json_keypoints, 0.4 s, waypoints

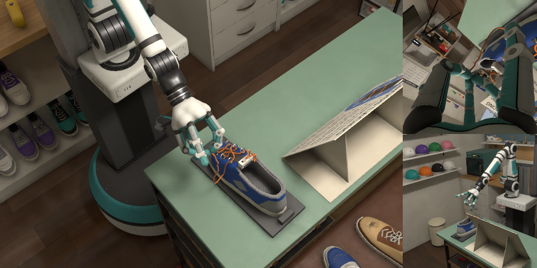R 611 -72 202, 78 -10 -61, 24 96 14, 3, tips 0 -9 133, 94 -31 143, 7 8 134, -6 7 134, -102 -33 139. Base. Camera 1087 -420 1114, -48 33 -81, 66 75 -8
{"arm": {"points": [516.9, -59.5, 275.1, 608.2, -83.1, 199.9, 613.6, -61.0, 203.1], "thumb": [0.0, -8.5, 133.2], "index": [93.7, -30.5, 143.3], "middle": [6.7, 7.8, 133.7], "ring": [-6.4, 7.1, 133.7], "little": [-101.9, -33.0, 138.6]}, "base": [0.0, 0.0, 0.000]}

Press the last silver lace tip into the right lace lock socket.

{"arm": {"points": [539.9, -62.9, 241.6, 650.9, -87.6, 202.0, 654.5, -68.2, 205.2], "thumb": [0.0, -5.3, 130.8], "index": [94.7, -30.5, 142.3], "middle": [3.8, 5.1, 131.5], "ring": [-3.4, 4.5, 131.4], "little": [-102.9, -33.0, 137.6]}, "base": [0.1, 0.0, 0.000]}
